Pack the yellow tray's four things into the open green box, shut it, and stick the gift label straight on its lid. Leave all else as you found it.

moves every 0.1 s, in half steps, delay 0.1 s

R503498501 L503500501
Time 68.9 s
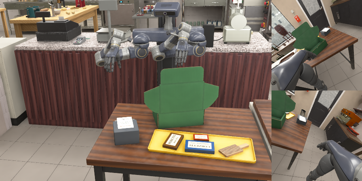C522 R465641699508599486459490409096t515488623i521606624m504606625r487607622l472604602e433646775 L564634698487599491517511598096t515512623i521394624m504394625r487393622l472396602e539637767

Lm500502500
Li498500500m500519499r500511501l500502501
L501498504i496500500m500544485r500542494l502524507
R501498504 Li495500500m501556462r502564467l506554496
Lm502543456r503553448l507562468
Li498500500m502519467r502525453l504539454
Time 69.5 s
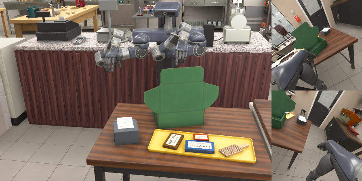C522 R465641699508599486459490409096t515488623i521606624m504606625r487607622l472604602e433645775 L564634698487599491517511598076t515512623i517395624m505446601r488448605l476435606e539637767

Ll501513464
Lm501501493r500500492l501500485
Lm500500496l501500497
Rm500498500 Lr500500498l501500498
Ri498500500m500481499r500489501l500498501
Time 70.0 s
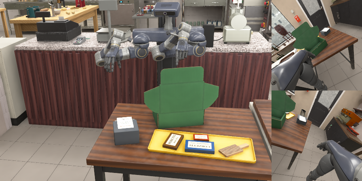C522 R465641699508599486459490409096t515488623i521606624m504606625r487607622l472604602e433646775 L564634698487599491517511598072t515512623i516395624m506456575r490460567l479461563e539637767

Ri496500500m500456485r500458494l502476507 Ll500500498
Ri495500500m502444462r502436467l506446496 Ll500500498
Rm502457456r503447447l507438468
Ri498500500m502481467r502475452l504461454
Rm501495486l501487464
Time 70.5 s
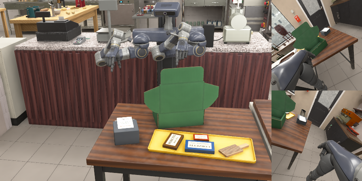C522 R465641699508599486459490409072t515488623i516604624m506546586r490540582l478542588e433646775 L564634698487599491517511598072t515512623i516395624m506456575r490460566l478461560e539637767

Rm500498493l501500485
Rt500501500i499499500m500500495r500500498l501500494 Lt500499500i500501500
R507500497498496501500t500509501i499491501l501500496 L503496497498500501500t500495501i499504501
R513500489496492500500t500506502i500494502r500500499e500500504 L503492490496498500500e500492504
R523504476494482496500t500519503i500482503m500500497r500500497l501500497e502506499 L503486475489496500500t500494502i500506502e498490505
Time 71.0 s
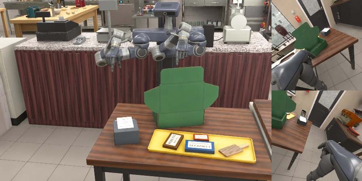C522 R465641699508598485461489408064t515493624i515600625m506544574r490540567l479539560e434646775 L564633697487599490517512598068t515509624i515397624m506456575r490460566l478461560e539637767

R534506465490472495500t500506501i500494501m500499500r500500499l500500499e507526484 L504478462483494500500t500491502i500511502m500500498r500500499l501500498e499490503
R542508458487466494500t500516501i500484501m500500498r500501498l500500498e511542472 L508470448478490500500t500495501i500505501m500500499l500500499e501498491
R545508455487466494500t501523499i502478499m500500497r500500497l500500497e512540472 L506466440475488501500t500491501i500508501m500500498r500499498l500500498e504506481
R544508453487466494500t500498499i500502499m500500501r500500501l500500501e514538471 L507466435474490499500t500487501i500512501m500500497r500500497l501500497e506516472
R542508454485464495500t500487498i500515498r500500502e516538470 L508466437474490499500t500504499i500496499m500500501r500500501l501500501e510528464
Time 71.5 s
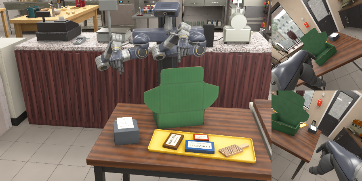C522 R476644686519596479490480402027t516517626i516576627m506544571r490540563l478539557e436654769 L565625681489595470509531595049t515497626i515410627m506456572r490460564l478461558e539636764

R543508455484464493500r500500502l500500502e518538469 L506466438472488500500
R545508455486464492500r500500501 L505464436472490500500r500500502l500500502
R543508455487464494500r500500501l501500500 L505466440474490499500r500500501
R542508454487466494500 L507472446477490501500
R535506463487472494500 L505478457481492501500
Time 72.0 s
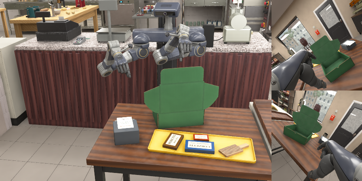C522 R488646673533591476521468407056t515498624i515596625m506543574r490540566l479539559e442662759 L567616663493585448500552585060t515504625i515402625m506456574r490460566l479461560e542642755

R527504475492482497500 L504484473487496501500
R515500488495490498500 L504490488494498500500
hold
R503498501
L501498504
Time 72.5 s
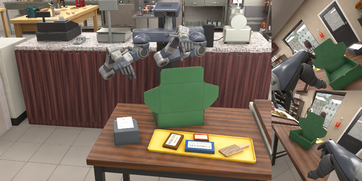C522 R492647669537590475529464411056t515498624i515596625m506543574r490540566l479539559e444665756 L567614659495582443498557582060t515504625i515402625m506456574r490460566l479461560e543643753

hold
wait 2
R502498506 L504498505
hold
hold
R503498501
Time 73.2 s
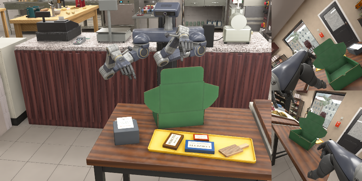C522 R492647669537590475529464411056t515498624i515596625m506543574r490540566l479539559e444665756 L567614659495582443498557582060t515504625i515402625m506456574r490460566l479461560e543643753

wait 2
L503498503e514528475
L503498503498500501500e535552446
L504500500e547560434
L503500501500500500500e551550437
Le556542440
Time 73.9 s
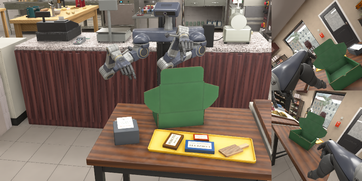C522 R492647669537590475529464411056t515498624i515596625m506543574r490540566l479539559e444665756 L567614659495582442498558582060t515504625i515402625m506456574r490460566l479461560e549652744

Le557536443
Le564530443
Le568522443
Le570516447
L503500501e566512455
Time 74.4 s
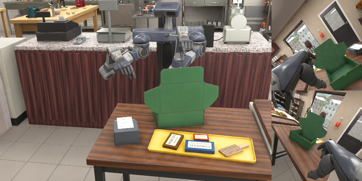C522 R492647669537590475529464411056t515498624i515596625m506543574r490540566l479539559e444665756 L567614659495582443498557582060t515504625i515402625m506456574r490460566l479461560e569662726

Le543506473
hold
hold
hold
hold
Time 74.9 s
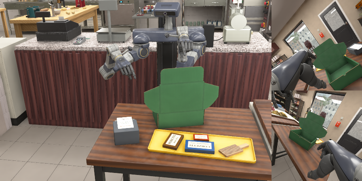C522 R492647669537590475529464411056t515498624i515596625m506543574r490540566l479539559e444665756 L567614659495582443498557582060t515504625i515402625m506456574r490460566l479461560e575663722

L503488497499498498500
L505476490500494496500
L505456481501490491500
L506438472501486487500
L506426466502484482500
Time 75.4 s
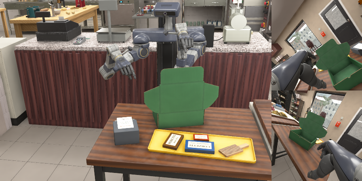C522 R492647669537590475529464411056t515498624i515596625m506543574r490540566l479539559e444665756 L568607655502582443496557582060t515504625i515402625m506456574r490460566l479461560e575657720

L507424463502482482500
L507426463500482485500
L507432467500484485500
L506450476500490489500
L503468486500494494500
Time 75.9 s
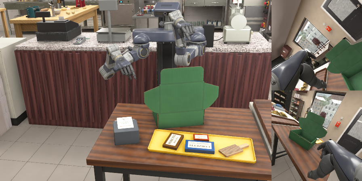C522 R492647669537590475529464411056t515498624i515596625m506543574r490540566l479539559e444665756 L570587645524581447492556583060t515504625i515402625m506456574r490460566l479461560e576631716

L502486495
hold
L503500501
hold
hold
L501498504e525500488
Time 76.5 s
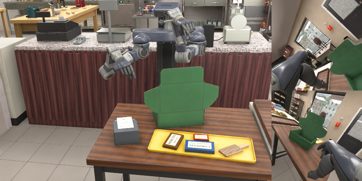C522 R492647669537590475529464411056t515498624i515596625m506543574r490540566l479539559e444665756 L570586644526581447492556582060t515504625i515402625m506456574r490460566l479461560e576629716

Le551492476
Le561486474
L505500502500500500500e564482477
Le562480482
Le560476488
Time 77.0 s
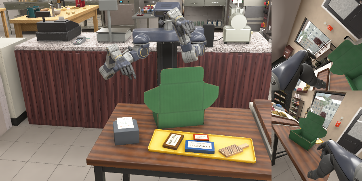C522 R492647669537590475529464411056t515498624i515596625m506543574r490540566l479539559e444665756 L570586644527581447492556582060t515505625i515402625m506456574r490460566l479461560e588626711

Le555470492
Le556464495
Le556460500
Le553458505
Le549456509
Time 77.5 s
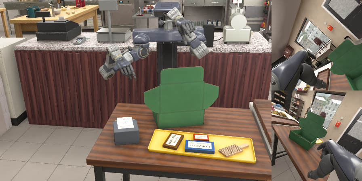C522 R492647669537590475529464411056t515498624i515596625m506543574r490540566l479539559e444665756 L570585644527581447492556582060t515505625i515402625m506456574r490460566l479461560e604617709

Le543460511
hold
Le508490503
hold
hold
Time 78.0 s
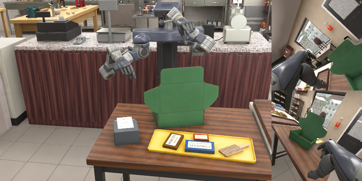C522 R492647669537590475529464411056t515498624i515596625m506543574r490540566l479539559e444665756 L570586644526581447492556582060t515504625i515402625m506456574r490460566l479461560e612609711

hold
hold
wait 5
Le484522493
Le468534489
Le464534490
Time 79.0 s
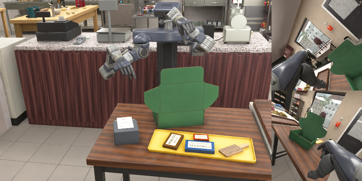C522 R492647669537590475529464411056t515498624i515596625m506543574r490540566l479539559e444665756 L570585644526581447492556582060t515504625i515402625m506456574r490460566l479461560e609613710

Le470528495
hold
hold
hold
hold
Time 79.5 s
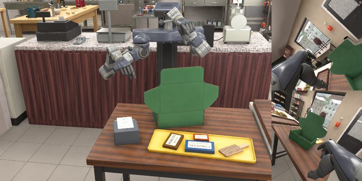C522 R492647669537590475529464411056t515498624i515596625m506543574r490540566l479539559e444665756 L570585644526581447492556582060t515504625i515402625m506456574r490460566l479461560e605616709

hold
B502500500
B507500499
B515501499
B522502498
L502504495 B529502498
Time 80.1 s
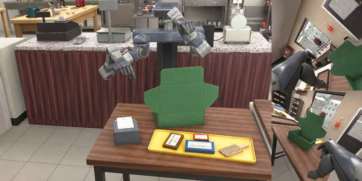C522 R491647665537590475528464411056t515498624i515596625m506543574r490540566l479539559e444665753 L570585641526581447492557582060t515505625i515402625m506456574r490460566l479461560e605616706

B535502497
B541502496
B546502496
B550502496
R503498501 B554503495
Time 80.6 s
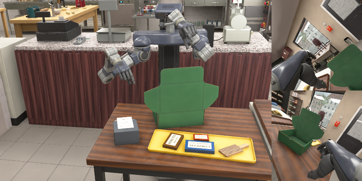C522 R490647642536590475527464411056t515498624i515596625m506543574r490540566l479539559e444665729 L568585615525581447494556582060t515505625i515402625m506456574r490460566l479461560e605616680

B557503495
B558503495
B559503495
B559503495
B558503495
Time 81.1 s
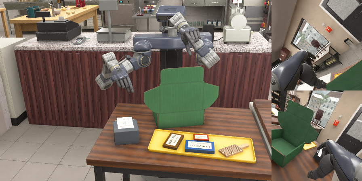C522 R489647614536590474525464410056t515498624i515596625m506543574r490540566l479539559e444665706 L566586587524581446495556582060t515505625i515402625m506456574r490460566l479461560e604616654

B556503495
B554503495
B551503496
B546503496
B540503496
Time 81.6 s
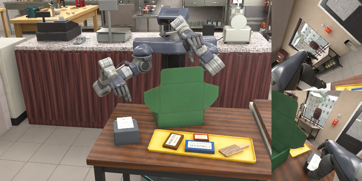C522 R486647583535590474524464410056t515498624i515596625m506543574r490540566l479539559e443665673 L563586554523581446497556583060t515504625i515402625m506456574r490460566l479461560e602616618

B534502497
B529501498
B522501498
B515501498
B507501499
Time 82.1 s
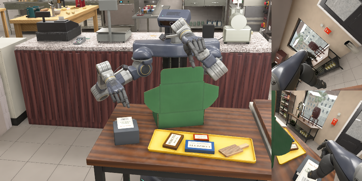C522 R485647570535590473523464410056t515498624i515596625m506543574r490540566l479539559e442665660 L561586540523581446497556583060t515504625i515402625m506456574r490460566l479461560e601616603

hold
hold
hold
hold
hold
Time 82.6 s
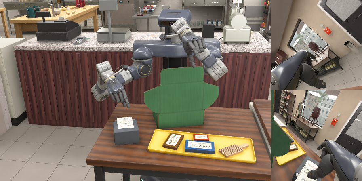C522 R485647570535590473523464410056t515498624i515596625m506543574r490540566l479539559e442665660 L561585540523581446497556583060t515504625i515402625m506456574r490460566l479461560e601616603

hold
hold
hold
E508510
E526536
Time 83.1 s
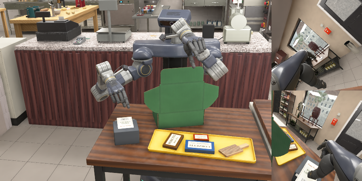C522 R485647570535590473523464410056t515498624i515596625m506543574r490540566l479539559e442665660 L561586540523581446497556583060t515504625i515402625m506456574r490460566l479461560e601616603

E548567
E565591
E568595
E556577
hold
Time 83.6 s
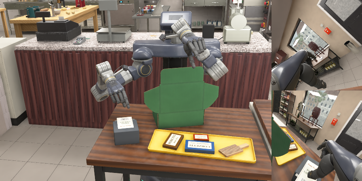C522 R485647570535590473523464410056t515498624i515596625m506543574r490540566l479539559e442665660 L561586540523581446497556583060t515504625i515402625m506456574r490460566l479461560e601616603

hold
hold
hold
hold
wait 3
Le514486501
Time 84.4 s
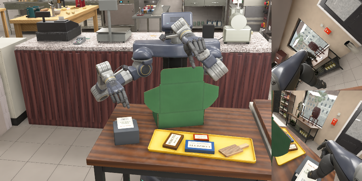C522 R485647570535590473523464410056t515498624i515596625m506543574r490540566l479539559e442665660 L561586540523581446497556583060t515504625i515402625m506456574r490460566l479461560e601616603

Le528474504
Le529472506
hold
hold
hold
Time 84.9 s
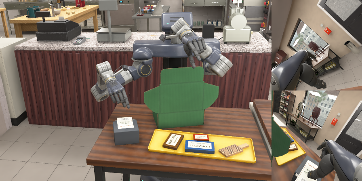C522 R485647570535590473523464410056t515498624i515596625m506543574r490540566l479539559e442665660 L561585540523581446497556583060t515504625i515402625m506456574r490460566l479461560e606611604

L512510503500504502500
L525524506502510504500e539526489
L541546509503518508500e569550485
L555562512505526512500
L563572515505530514500
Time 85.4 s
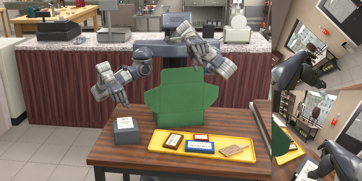C522 R485647570535590473523464410056t515498624i515596625m506543574r490540566l479539559e442665660 L567593541514582445504555583060t515505625i515402625m506456574r490460566l479461560e619622601

L565574515505532514500
L563572515505532514500
L559566515505528512500
L545550513503520508500
L529530508502514506500
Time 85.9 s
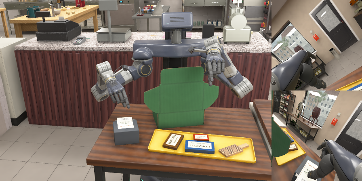C522 R485647570535590473523464410056t515498624i515596625m506543574r490540566l479539559e442665660 L581611544491585447519553582060t515505625i515402625m506456574r490460566l479461560e636644604

L512514503
L504504502
hold
hold
Le506496502
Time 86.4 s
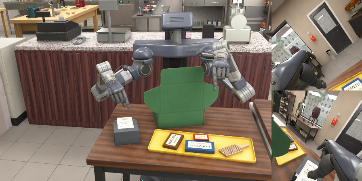C522 R485647570535590473523464410056t515498624i515596625m506543574r490540566l479539559e442665660 L584615545485585449523553582060t515505625i515402625m506456574r490460566l479461560e639650606

Le533478509
Le556460518
Le564450525
Le558446528
Le554442530
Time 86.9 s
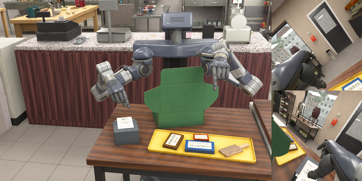C522 R485647570535590473523464410056t515498624i515596625m506543574r490540566l479539559e442665660 L585615545486585449523553582060t515505625i515402625m506456574r490460566l479461560e649643609

Le549434534
Le532452526
hold
hold
L496510496504502502500i500499500
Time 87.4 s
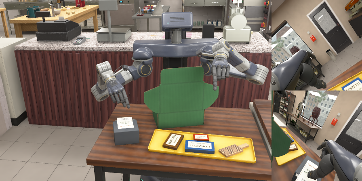C522 R485647570535590473523464410056t515498624i515596625m506543574r490540566l479539559e442665660 L585615545486585449523553582060t515505625i515402625m506456574r490460566l479461560e659630616

L489526491508502505500
L483550481517502509500e487520489
L478570474523502514500
L474582474527504516500
L472588476529504516500
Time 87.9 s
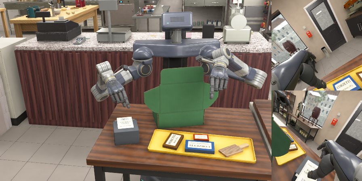C522 R485647570535590473523464410056t515498624i515596625m506543574r490540566l479539559e442665660 L579630540476591465520540589061t515505625i515401625m506456574r490460566l479461560e655637613

L474592480529504514500e477542488
L475592484531504512500e479540492
L477592486531504512500e475538490
L479592486531502512500
L483592487529502512500
